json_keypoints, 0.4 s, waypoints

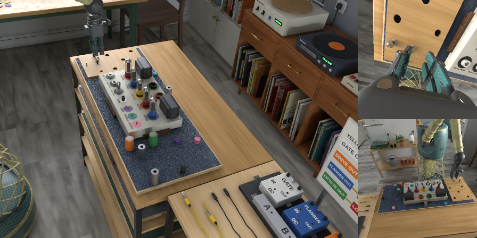R 700 -234 123, 1 -1 -100, -38 -93 1, 36. Base. Camera -236 -1509 1096, 59 46 -67, 67 -74 8
{"arm": {"points": [699.4, -233.2, 242.8, 710.6, -208.5, 122.6, 689.8, -259.9, 123.0]}, "base": [0.0, 0.0, 0.000]}

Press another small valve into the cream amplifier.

{"arm": {"points": [705.1, -218.0, 219.5, 716.6, -192.5, 99.5, 695.8, -244.0, 99.4]}}
